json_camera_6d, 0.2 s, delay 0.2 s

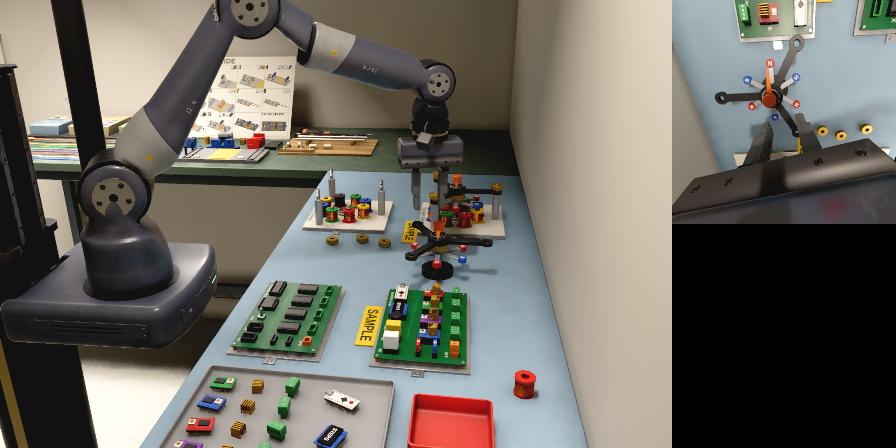R 174 -41 1194, 4 93 37, -100 5 -4, 35. Base. Camera 540, -3 -93 -37
{"arm": {"position": [0.174, -0.041, 1.194], "rotation": [0.052, 0.363, -0.930, -0.998, 0.053, -0.035], "gripper": 0.035}, "base": [0.000, 0.000, 0.000]}

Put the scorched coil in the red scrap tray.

{"arm": {"position": [0.128, -0.062, 1.284], "rotation": [0.380, 0.324, -0.866, -0.924, 0.170, -0.342], "gripper": 0.035}, "base": [0.000, 0.000, 0.000]}
